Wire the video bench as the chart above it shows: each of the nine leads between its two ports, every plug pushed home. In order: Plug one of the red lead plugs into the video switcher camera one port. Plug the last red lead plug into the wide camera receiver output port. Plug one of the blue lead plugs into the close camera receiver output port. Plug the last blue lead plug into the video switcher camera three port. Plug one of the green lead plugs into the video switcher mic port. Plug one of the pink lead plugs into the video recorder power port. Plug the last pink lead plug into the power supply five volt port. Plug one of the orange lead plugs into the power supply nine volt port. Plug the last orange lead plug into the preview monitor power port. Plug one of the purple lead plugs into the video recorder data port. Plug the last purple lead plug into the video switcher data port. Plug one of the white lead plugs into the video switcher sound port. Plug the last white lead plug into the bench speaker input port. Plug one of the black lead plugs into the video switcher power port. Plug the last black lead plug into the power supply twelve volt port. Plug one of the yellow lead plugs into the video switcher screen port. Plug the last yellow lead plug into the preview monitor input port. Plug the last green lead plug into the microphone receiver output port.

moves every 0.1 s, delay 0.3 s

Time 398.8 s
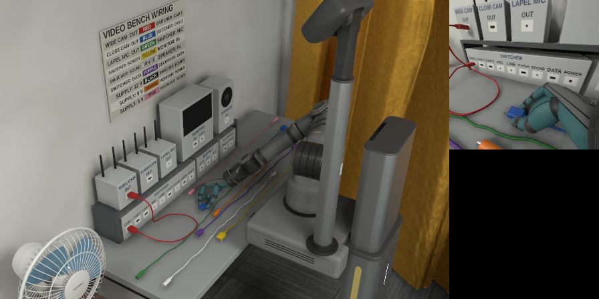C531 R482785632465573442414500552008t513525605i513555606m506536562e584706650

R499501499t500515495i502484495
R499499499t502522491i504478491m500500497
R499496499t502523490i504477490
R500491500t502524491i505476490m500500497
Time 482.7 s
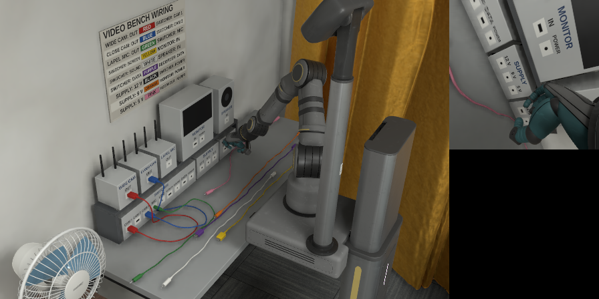C531 R510766692512591541412490547014t514520591i514557592m506536562e564661631

Rt500501500i499502500m500500501
Rt500501500i500502500
hold
hold
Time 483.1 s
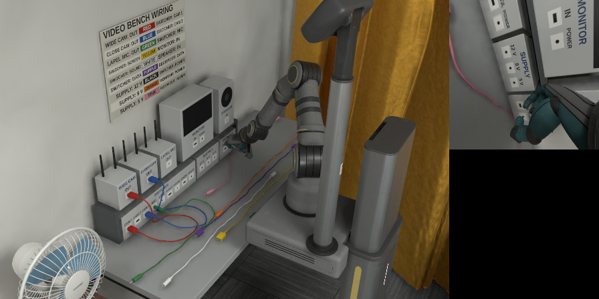C531 R512767695517586549411492544010t514522590i515554591m505536562e561663633

B500497500
B500488500
B500475500
R501501503 B500462500
B500452500
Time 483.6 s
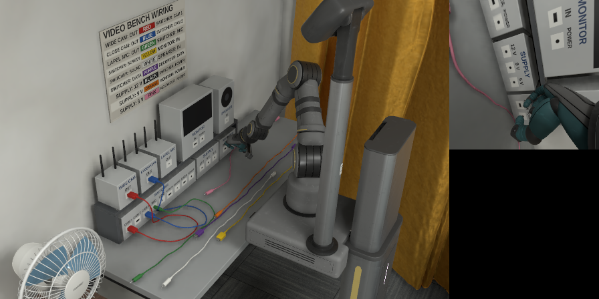C531 R512767695517585549411492544011t514523590i515556591m505536563e561663633

B500444500
B501438500
B501435500
B500436501
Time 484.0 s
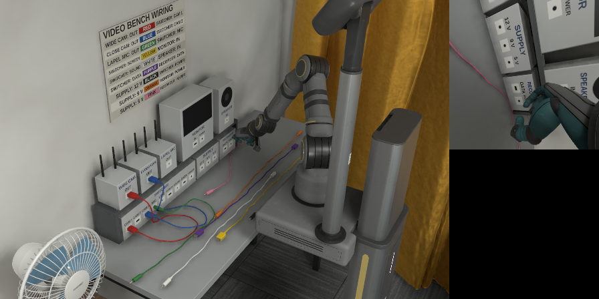C531 R521768710517586549411492544011t514523590i515556591m505536563e569663646

B500441501
B500448500
B500457500
B500468500
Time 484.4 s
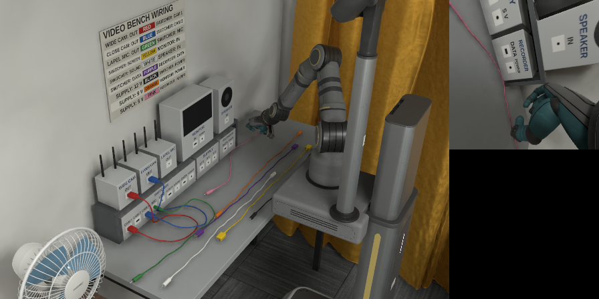C531 R535768733517586549411492544011t514523590i515556591m505536563e583663668

B500481500
hold
hold
hold
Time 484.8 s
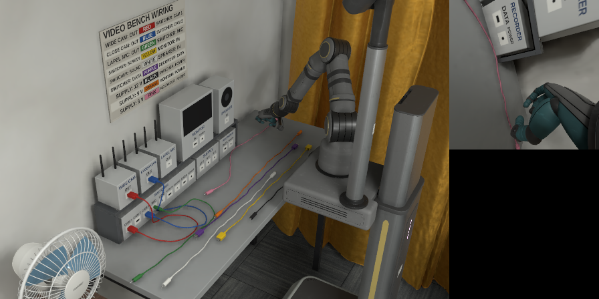C531 R545768748517586549411492544011t514523590i515556591m505536563e593663684

hold
hold
hold
R501498505
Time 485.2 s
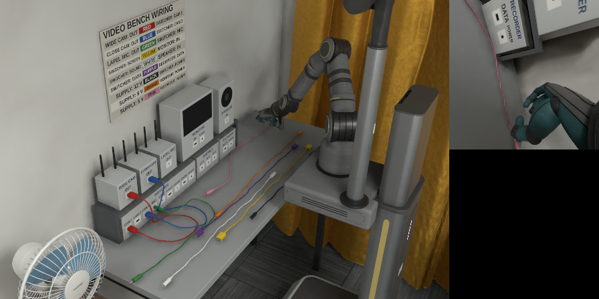C531 R545768748517586549411492544011t514523590i515556591m505536563e594663686

R503496511501500499500
R506492522502500499500
R509488531503500499500
R512485542
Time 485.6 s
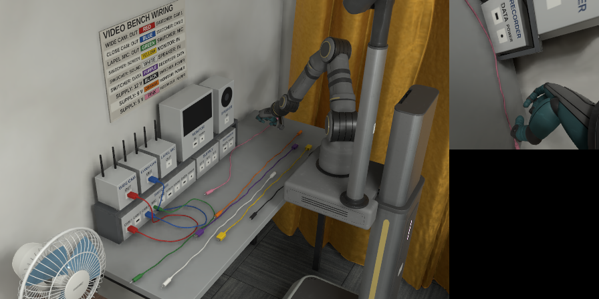C531 R545767749517586549411492544011t514523590i515556591m505536563e594663686

R513485550502500499500
R514490554500500500500
R515497555499500501500
R516506554498500501500
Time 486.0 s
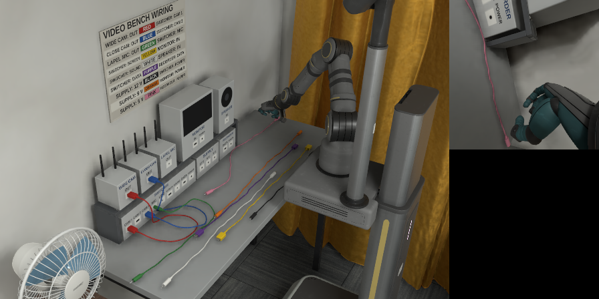C531 R548763760518584551410492544011t514523590i515556591m505536563e596664687

R517513552498500501500
R517520548
R518524543
R514525534
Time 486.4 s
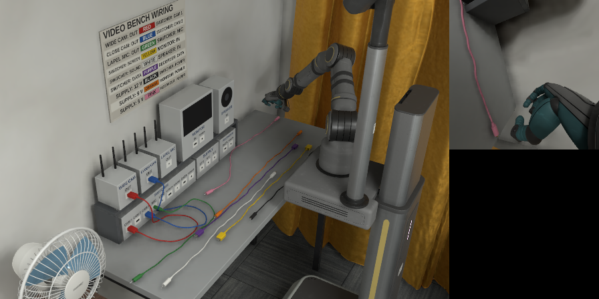C531 R553763779517585550410493544011t514523590i515556591m505536563e600672693

R511523525
R506518515
R502513507
hold
